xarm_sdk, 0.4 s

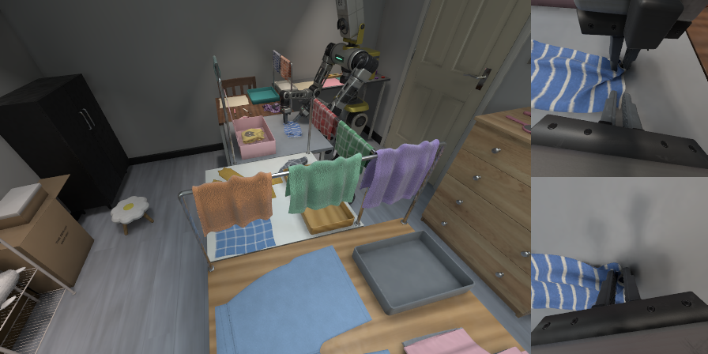R 436 -121 793, -1 9 -100, 12 -99 -9, 14. L 360 -116 797, 70 -8 -70, -19 -98 -8, 11. Base. Camera 883 1452 1583, -12 -76 -64, -98 21 -6
right.set_servo_cartesian([435.6, -120.6, 793.5, -174.9, 0.0, 6.9])
right.set_gripper_position(112)
left.set_servo_cartesian([360.2, -116.2, 796.6, -173.9, -44.9, -15.5])
left.set_gripper_position(88)
base.move(0.0, 0.0, 0.0)

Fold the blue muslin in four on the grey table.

right.set_servo_cartesian([434.9, -117.8, 791.5, -174.1, 0.0, 7.4])
right.set_gripper_position(70)
left.set_servo_cartesian([361.2, -114.2, 793.5, -173.7, -44.3, -15.5])
left.set_gripper_position(75)
base.move(0.1, 0.0, 0.0)
